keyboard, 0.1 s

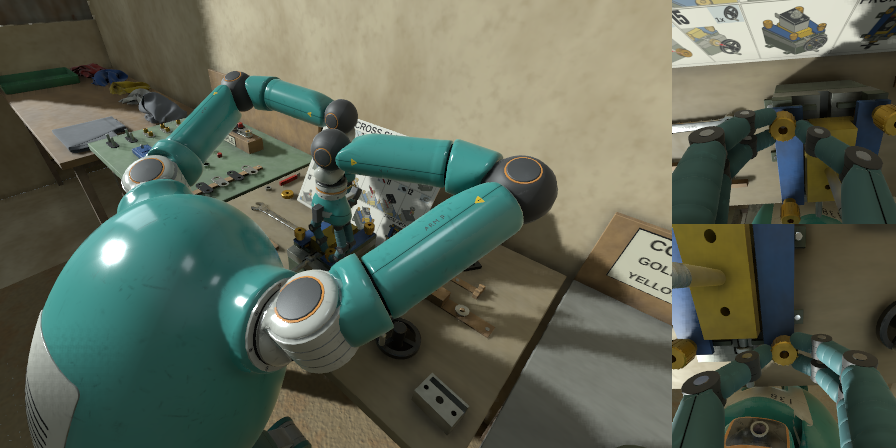R -3 492 550, 0 100 -1, 74 -1 -68, 15, tips 0 -18 145, 12 14 146, -12 14 146. L 16 493 715, 0 100 -1, 63 -1 -78, 15, tips 0 17 146, 12 -15 146, -12 -14 147. Base. Camera 1453, 1 61 79, 100 -2 0

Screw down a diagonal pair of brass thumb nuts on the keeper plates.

R> f1 e11 x15 L> d1 f1 e12 x14
